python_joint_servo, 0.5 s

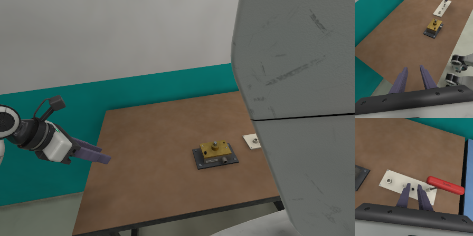R joints 58 74 -54 110 -110 71 28, 532 -376 67, 49 6 -87, 11 -99 0, 24. L joints 56 60 -24 101 93 -98 157, 496 299 182, 30 -45 -84, -83 -56 0, 42. Torso joints 254. Base. Camera 76 136 586, 78 -15 -61, -24 -97 -8
right.servo_j([1.014, 1.287, -0.944, 1.913, -1.915, 1.238, 0.485])
right.gripper.move(0.024)
left.servo_j([0.974, 1.046, -0.415, 1.758, 1.623, -1.709, 2.737])
left.gripper.move(0.042)
torso.move(0.254)
base.move(0.000, 0.000, 0.000)

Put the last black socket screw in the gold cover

right.servo_j([0.991, 1.287, -0.956, 1.916, -1.942, 1.210, 0.498])
